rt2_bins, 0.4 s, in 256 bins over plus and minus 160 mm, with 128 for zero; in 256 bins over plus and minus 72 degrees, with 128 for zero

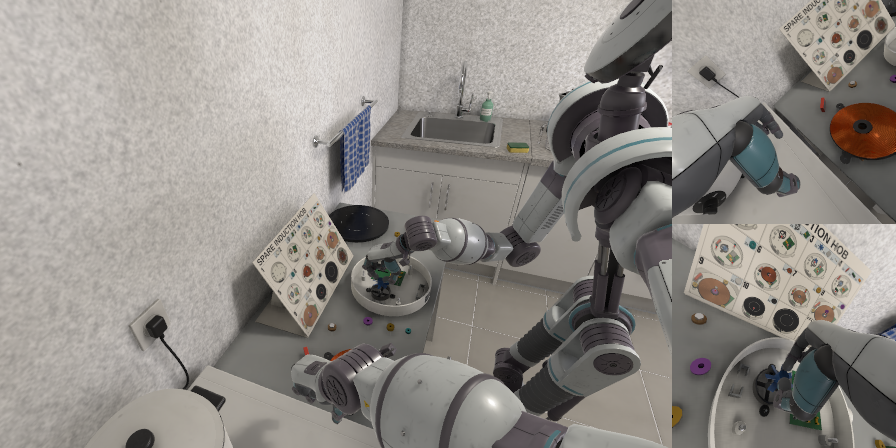R 530 -17 851, 0 -1 -100, 97 -23 0, 6, tips 24 38 134, 27 73 135, 9 55 79. L 522 501 955, 1 0 -100, -95 31 -1, 50, tips 21 -10 153, 21 -106 155, 8 -54 93. Base. Camera 301 879 1702, 33 -76 -56, -93 -37 -4

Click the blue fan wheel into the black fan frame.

0 128 129 115 128 128 128 255 128 128 128 128 128 128 128 128 128 128 128 128 128 128 128 149 128 128 128 128 128 128 128 128 128 128 128 128
